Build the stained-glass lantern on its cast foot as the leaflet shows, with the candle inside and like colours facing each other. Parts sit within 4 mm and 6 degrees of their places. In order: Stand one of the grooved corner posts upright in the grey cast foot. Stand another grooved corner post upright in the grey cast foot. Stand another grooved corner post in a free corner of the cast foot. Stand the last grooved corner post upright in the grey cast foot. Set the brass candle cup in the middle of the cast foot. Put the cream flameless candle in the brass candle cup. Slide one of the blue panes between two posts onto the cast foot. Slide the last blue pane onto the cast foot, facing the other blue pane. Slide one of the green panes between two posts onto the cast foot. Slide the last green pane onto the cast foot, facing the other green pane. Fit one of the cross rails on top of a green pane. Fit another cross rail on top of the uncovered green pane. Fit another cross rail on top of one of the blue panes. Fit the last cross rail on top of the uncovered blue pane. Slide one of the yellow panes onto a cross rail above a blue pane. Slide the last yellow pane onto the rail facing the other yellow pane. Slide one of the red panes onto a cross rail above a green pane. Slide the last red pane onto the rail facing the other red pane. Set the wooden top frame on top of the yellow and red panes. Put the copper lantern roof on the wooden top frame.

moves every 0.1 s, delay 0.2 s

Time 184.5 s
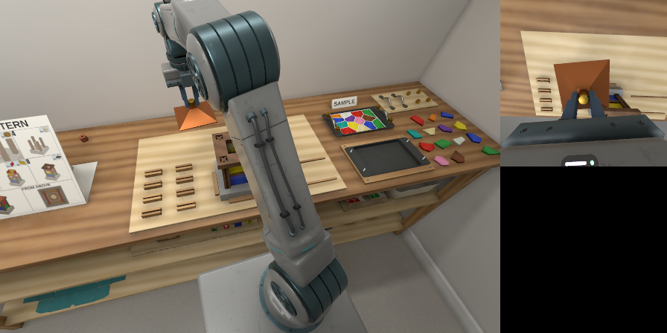C552 R460606392499600500594501534021e499532315

R545492462500505499500
R544492462500505499500
R543493463500505500500
R541496466499504500500
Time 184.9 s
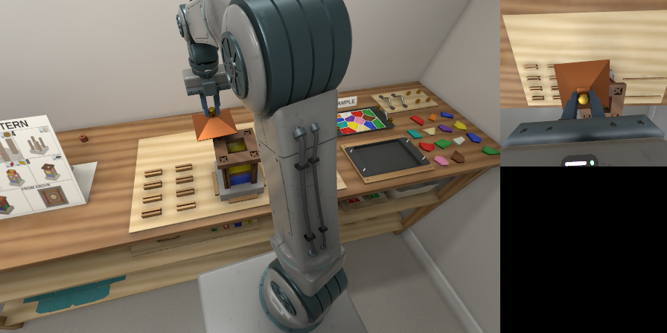C552 R478603377499600500596501527021e512523299

R530507475499503500500
R516517486
R505516496
hold
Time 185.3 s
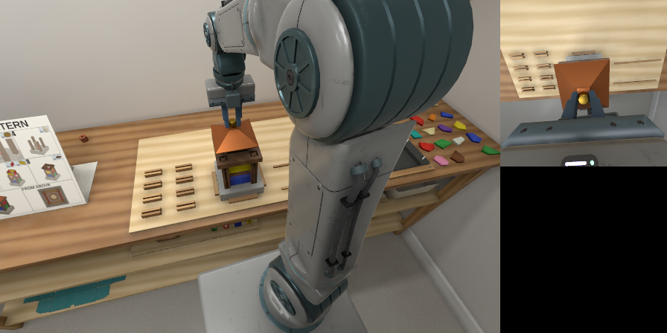C552 R490606367499600500597501523021e521520289

hold
hold
hold
R500502500
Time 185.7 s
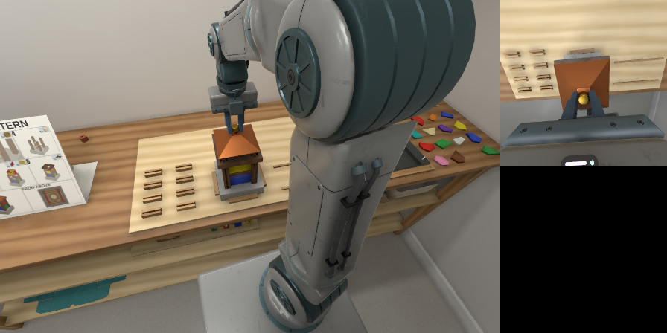C552 R490607367499600500597501523021e521520289

R500505499
R500508499
R500508500
R500508500
R500507500
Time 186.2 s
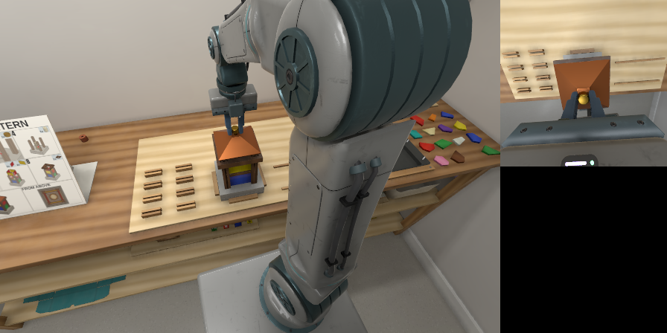C552 R490609366499600500597501523021e520520290

hold
hold
R500501500500500501519
hold
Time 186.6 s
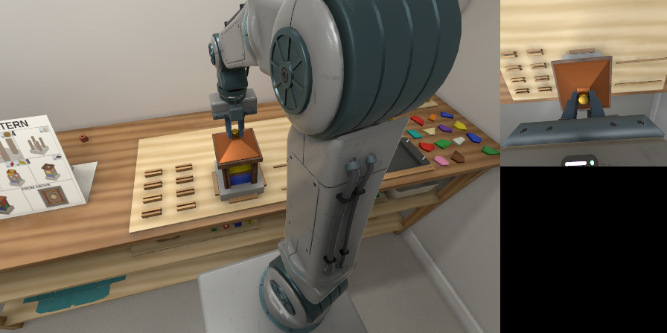C552 R490611367499600500597501523021e520520291

hold
R500501500500500500500
hold
hold
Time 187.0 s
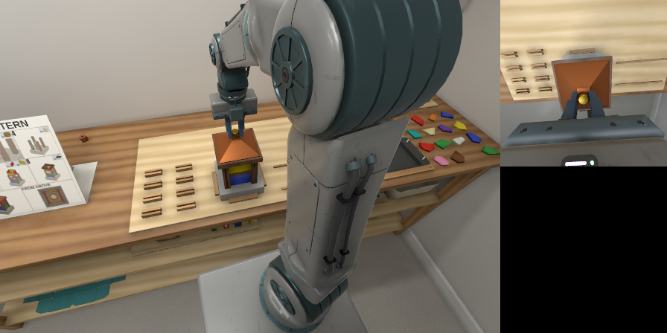C552 R490611367499600500597501523021e520520290

hold
hold
R500484500
R503469500
R514458498
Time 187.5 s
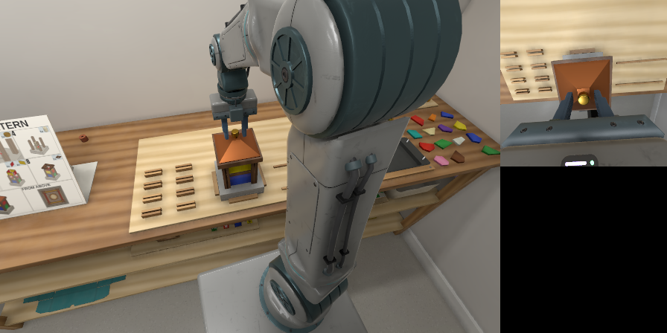C552 R490612367499600500597501523040e520520290

R528459495
R542464494
R549472493
R544481494
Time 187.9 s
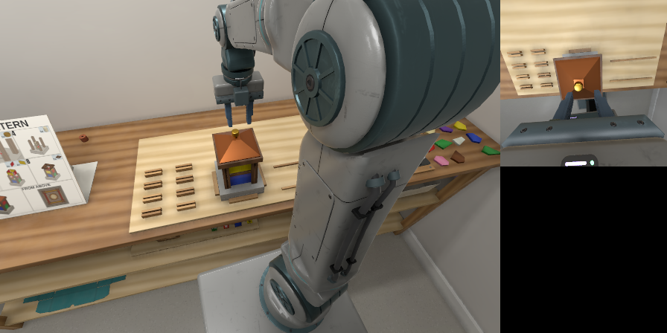C552 R497596365498600500597502523040e526519283

R534487495
R519493497
hold
hold
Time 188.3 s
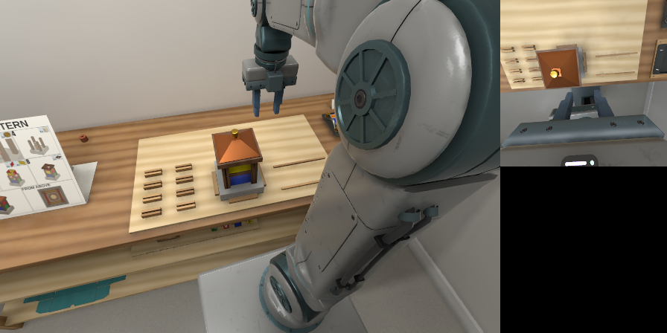C552 R514588363498600500597502523040e530519277

hold
hold
hold
hold
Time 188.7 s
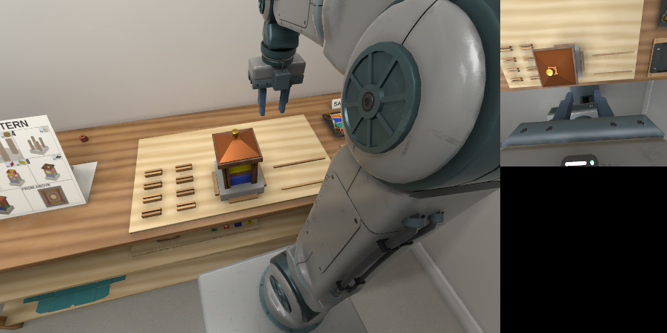C552 R514588363498600500597502523040e530519277

hold
hold
hold
hold
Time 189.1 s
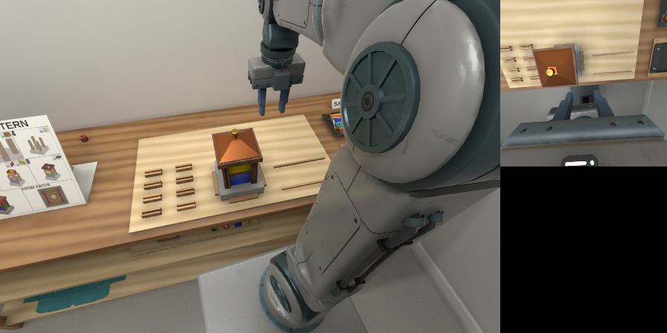C552 R514588363499600500597501523040e530519277

hold
hold
hold
hold
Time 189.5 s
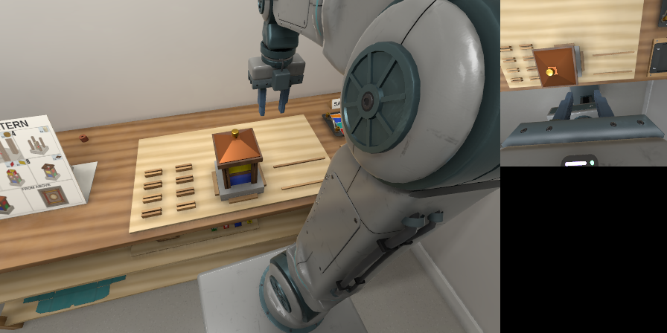C552 R514588363499600500597501523040e530519277

done
